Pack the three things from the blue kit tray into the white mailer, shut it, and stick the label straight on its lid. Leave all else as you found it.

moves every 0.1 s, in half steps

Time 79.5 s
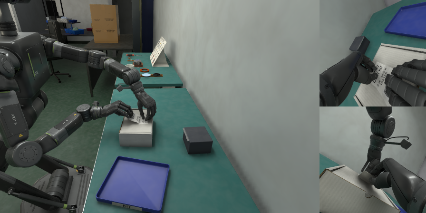C528 R466621458584554506554416504000t515543623i521554626m504554625r488550620l473551610e378622383 L486626458498600500418498557008t515465625i521443625m504442625r487441622l472439609e410569525

Li501496501
hold
Lt500500499
Rt501508497i499492497m500497498 Li500495501
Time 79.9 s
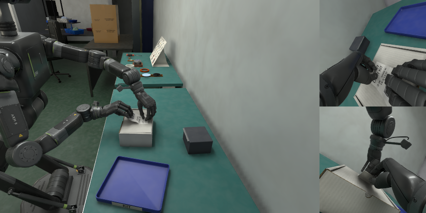C528 R466621458584555506554416504000t515543623i521554626m504554625r488550620l473551610e378622383 L486626458498600500418498557008t515465624i521443625m504442625r487441622l472439609e410569525

Rt500503499i500497499m500499499 Lm500498502
Rt500499500i500501500m500501500l500501500 L495516504i500495502m500497502
Rt500499500i500501500m500501500r500502500l500502500 L495516504t501498500i500498501m500498501
Rt500498500i500502500m500502500r500503500l500503500 Lt501493498i500501500m500500501
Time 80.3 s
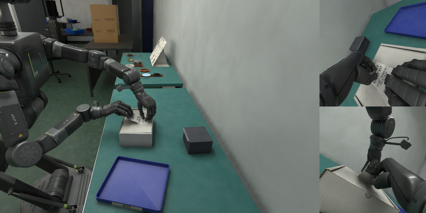C528 R466621458584554506554416504000t515541624i521555626m504555625r488550620l473552610e378622383 L486626458499600500418499557007t515465624i521443624m504442624r487441622l472439609e410569525

Rt500498500i500503500m500503500r500504500l500503500 Lt501489497i500503499m500501500
Rt500493500i500506500m500506500r500508500l500506500
Rt500490500i500507499m500506500r500509501l500511500 Lt500495499
Rt500489500i500505500r500508501l500509500 Lt499509503i500496502m500497502
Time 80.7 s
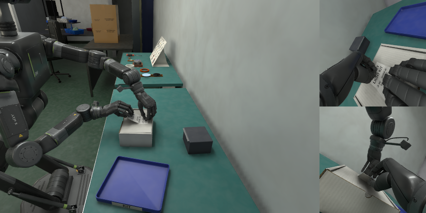C528 R466621458584555506554416504012t515534624i521561625m504561624r488560621l473561610e378622383 L486626458499600500418499557000t516456622i521445624m504444624r487441622l472439609e410569525

Rt500491500m500502501 Li500495502
Rm500501501l500502500 Lm500496502
R498496501 Li500494502m500496502
L494518505t500504501m500496502
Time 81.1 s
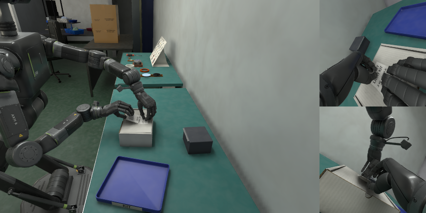C528 R466621458584554506554416504021t515527624i521563626m504562625r488562621l473564610e378622383 L486626458499600500418499557005t515463624i521444624m504443624r487441622l472439609e410569525

R493496501t500501501 Lt500504501i500494502
R484498500t500502501 Lt500505501i501493502m500495502
R473498502t500503500 Li501493503m500495503
R462496502t499504500e485502492 Li501492503
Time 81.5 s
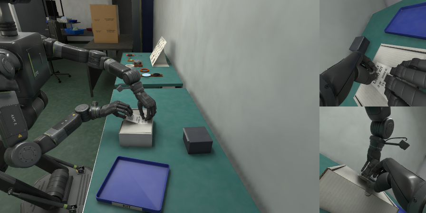C528 R464621458584554506554416504019t515528625i521563626m504562625r488562621l473564610e377622382 L486626458498600500418499557008t516466624i521444625m504442625r487441622l472439609e410569525

R457494503t499503499e484502490 Lt499504501
R463496503t500503499e483502493 Li500490503m499495503
R477498501 L497520505t499500500
R493500501 Lt500498500i500491502
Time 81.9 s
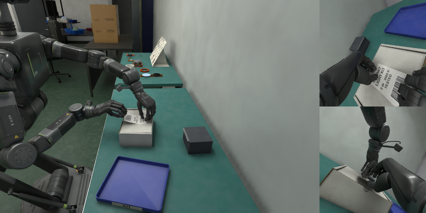C528 R457620458584554506554416504016t515532624i521563626m504562625r488562621l473564610e374623381 L485626458499600500418499557012t515468625i521442626m504441626r487441622l472439609e410569525

hold
Lt500498500
R501500502 Li501491502m500496502
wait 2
Li501490502
hold
R506502500
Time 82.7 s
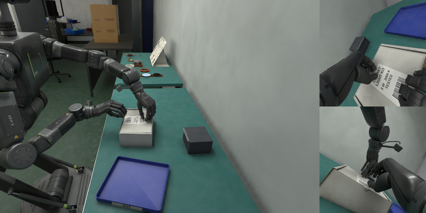C528 R457621458584554506554416504016t515532624i521563626m504562625r488562621l473564610e374623381 L485626458499600500418499558009t515466625i521442625m504441625r487441622l472439609e410569525

Lt500499499
R506502500 Lm500496501
hold
Li500490502
Lm500497502
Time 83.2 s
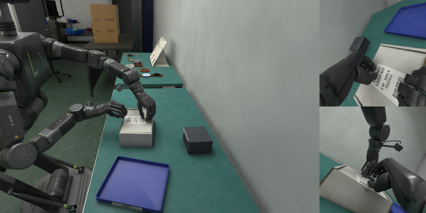C528 R458621458584554506554416504016t515532624i521563626m504562625r488562621l473564610e374623381 L485626458499600500418499557009t515465624i521441625m504440625r487441622l472439609e410569525

R498498501 L498518504
R487496501 L498508504t500501501
R472492501t500496501i500503500m500504500r500504500l500504500 L495496504501500502500
R455486497500502500500t500490501i500509500m500509500r500510500l500509500 L488484505
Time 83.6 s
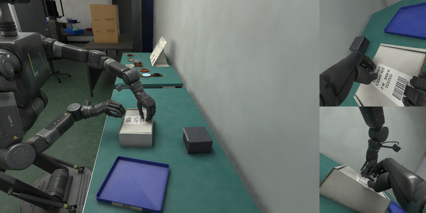C528 R454620458584555506554416504019t515530624i521564626m504564625r488564621l473566610e372623380 L485625458498600500418498557014t515466625i521434627m504439627r487441622l472439609e410569526

R448480487t500485500i500514500m500514500r500511500l500511500 L481480506i500497501m500499501
R460478466t500482500i500517500m500516500r500513501l500517500e480484459 L481494506i500506499m500502499
R478478445t500482500i500518500m500517500r500515501l499519499e490468440 L484514506501502502500i500508499
R495480430t500482500i500518500m500518500r500517501l499518497e493456429 L490520504i500507498m500503498
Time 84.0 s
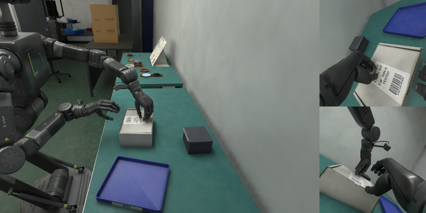C528 R447616450584555506554416504059t515510625i521584626m504583626r488581622l472588609e368620373 L482626459498600501419498558012t515466625i521438626m504440626r487441622l472439609e410569529

R502480424t500482500i500517500m500519500r500518500l500515495e492448424 Li500504499
R504478422t500482499i500517499m500519500r500520499l500512494e494442423 L496494501
R502478424t500486498i500512498m500514499r500513499e492436424 L489480502i500502500
R502478426i500507498r500510499l499507496e493430429 L471474504
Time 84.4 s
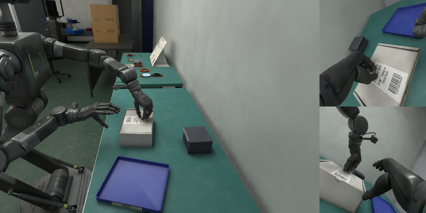C528 R448612433584555506554416504096t515489623i521604625m504605625r488602622l473599605e367608357 L481624459498600501419497558010t515466625i521441625m504441625r487441622l472439609e410569530

R500478433r500505500l499506497e496428437 L456482504
R500484455m500501500 L457506503
R499490474 L470520502
L486524502500500500500i500499500e498506504
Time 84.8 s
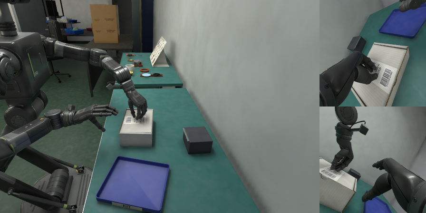C528 R449610425584554506554416504096t515488623i521602626m504607625r488607622l472604602e366597348 L473625459498600501419498558009t515466625i521442625m504441625r487441622l472439609e409569536

R500498497 L494514502
L498496501
L494484502
L480474502
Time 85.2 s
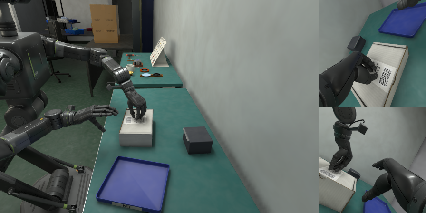C528 R449610424584555506554416503096t515487623i521602626m504607625r488607622l472604602e366597347 L473624459498600501419498558010t515466625i521441625m504441625r487441622l472439609e409569537

L464476502
L459494501
L466514503
L479524503
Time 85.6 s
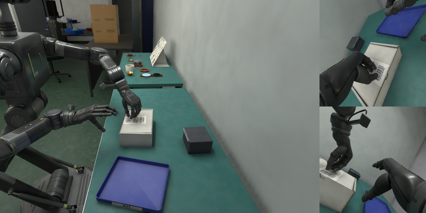C528 R449610424584554505554416504096t515487623i521602626m504607625r488607622l472604602e366597347 L466624459498600501419498558010t515466625i521441625m504441625r487441622l472439609e408569541

L491522502
L498506501
L498486501t500503499i500497500m500497500r500497500l500497500
L497464505t500508499i500490500m500491500r500491500l500492500
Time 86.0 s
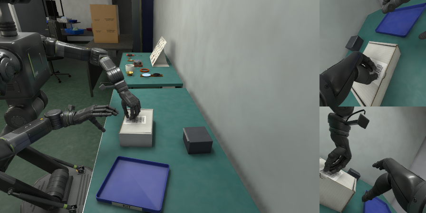C528 R449610424584555505554416503096t515487623i521602626m504607625r488607622l472604602e366597347 L465625459498600501419498558012t515467624i521440625m504440625r487440622l472438609e408570542

L496446517t500513500i500486500m500486501r501491499l500490500
L490442546t500517500i500483500m500485500r501488500l499483500e494466545
L485448577t500518500i500483500m500483500r500485500l499481500e482466574
L479456603t500519500i500482500m500482500r500480500l500483500
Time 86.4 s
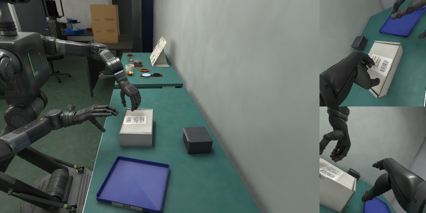C528 R449610424584554506554416504096t515487623i521602626m504607625r488607622l472604602e366597347 L463614470498600501419498558050t515486624i521420625m504421625r488424622l471417610e406564551

L477460613t500519500i500482500m500481500r500482501l502486498
L477462616t500519500i500482500m500481500r500482500l502488496
L478462615t500518499i500487500m500482500r500480500l501489495
L480466602i500492499l500492496e450478576
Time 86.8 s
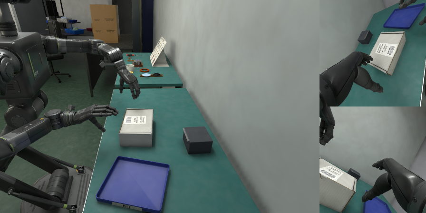C528 R449610425584554506554416503096t515487623i521602626m504607625r488607622l472604602e366597347 L459607493498600501419498558096t515509624i521398625m504397626r488399622l473403606e397561570

L483472581i500495499l499493496e458478558
L490484549i500497499
L494492524l499494497
Ll499495497
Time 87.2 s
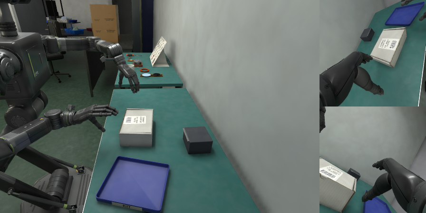C528 R449610425584554505554416504096t515487623i521601626m504607625r488607622l472604602e366597347 L457604502498600501419498558096t515512623i521395625m504394626r488394622l473400604e391558578

hold
hold
hold
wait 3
R496498501 L501500502
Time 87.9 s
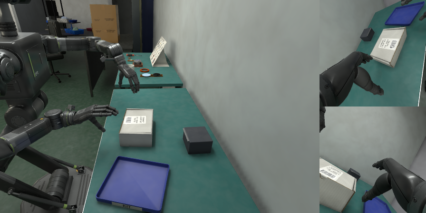C528 R449610424584554505554416504096t515487623i521601626m504607625r488607622l472604602e366597347 L457604502498600501419498558096t515512623i521394624m504394626r488394622l473399604e391558578

hold
hold
hold
hold
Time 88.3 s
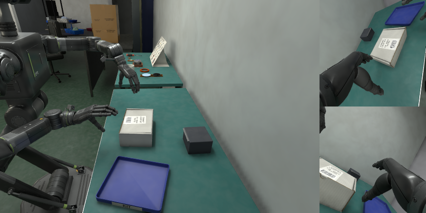C528 R448610424584554505554416504096t515487623i521602626m504607625r488607622l472604602e366597347 L457604502498600501419498558096t515512623i521394624m504394626r488394622l473399604e391558578

hold
hold
hold
hold
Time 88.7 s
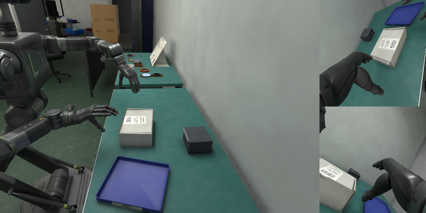C528 R448610424584554505554416504096t515487623i521602626m504607625r488607622l472604602e366597347 L457604502498600501419498558096t515512623i521394624m504394626r488394622l473399604e391558578

hold
hold
hold
hold
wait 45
done
